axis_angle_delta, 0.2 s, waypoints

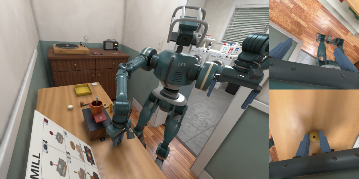R 595 -19 19, 0 -2 -100, 99 -11 0, 25. L 357 312 316, 0 0 -100, 0 -100 0, 110. Base. Camera 912 221 529, -76 -45 -47, -56 82 13

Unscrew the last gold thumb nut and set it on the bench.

right position: 0.0 0.0 0.0; rotation: 0.32 0.59 0.74 0.2; gripper: 1.4
left position: 0.0 0.0 -0.1
base: 0.0 0.1 0.0
